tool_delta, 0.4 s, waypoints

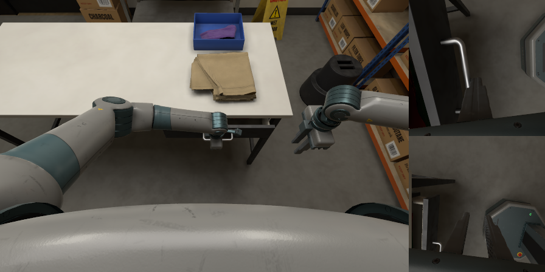R 338 645 286, 0 100 0, 0 0 -100, 30. L 48 851 394, 1 99 16, 1 16 -99, 0. Base. Head 0 63. Camera 1558, 0 89 45, 100 0 0

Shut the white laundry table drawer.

R500500500 L499483499504500500500
